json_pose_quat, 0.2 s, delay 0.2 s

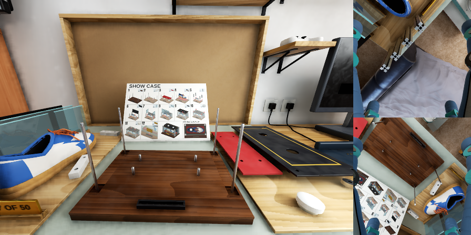R 356 8 464, 0 0 -100, 1 100 0, 126, tips 0 -73 123, 72 0 123, 0 72 123, -72 0 123. L 337 416 376, 0 -1 -100, 0 -100 1, 126, tips 0 73 123, 73 0 123, 0 -73 123, -73 0 123. Base. Head 3 16. Camera 171 4 265, 96 5 -28, 5 -100 0
{"right": {"position": [0.356, 0.008, 0.464], "rotation": [0.002, -0.004, -1.000, -0.001], "gripper": 0.126, "thumb": [0.000, -0.073, 0.123], "index": [0.072, 0.000, 0.123], "middle": [0.000, 0.072, 0.123], "ring": [-0.072, 0.000, 0.123]}, "left": {"position": [0.337, 0.416, 0.376], "rotation": [0.003, 1.000, -0.001, -0.002], "gripper": 0.126, "thumb": [0.000, 0.073, 0.123], "index": [0.073, 0.000, 0.123], "middle": [0.000, -0.073, 0.123], "ring": [-0.073, 0.000, 0.123]}, "base": [0.000, 0.000, 0.000], "head": [0.051, 0.280]}

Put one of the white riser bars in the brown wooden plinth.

{"right": {"position": [0.354, 0.008, 0.464]}, "left": {"position": [0.335, 0.417, 0.377], "rotation": [0.004, 1.000, -0.001, 0.000]}, "base": [0.002, 0.006, -0.142]}
